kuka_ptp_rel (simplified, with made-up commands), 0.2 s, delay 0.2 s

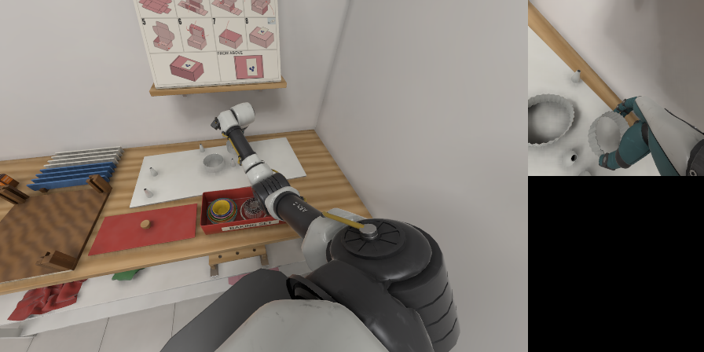R joints 49 14 62 6 -73 7, 667 -372 88, 0 0 -100, 97 -23 0, 76, tips 15 1 125, 24 92 125, 6 92 125, -10 40 60, -21 40 54. Torso joints 359. Base. Camera 70 -54 608, 51 -43 -75, -63 -78 2

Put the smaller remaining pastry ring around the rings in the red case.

PTP_REL {A1 -6.41, A2 5.18, A3 12.46, A4 13.84, A5 -6.06, A6 -8.02}
GRIP(61.7)
SET_ring({ring_x 0.1, ring_y 0.5, ring_z -0.9})
SET_little({little_x -0.2, little_y 0.4, little_z -1.2})
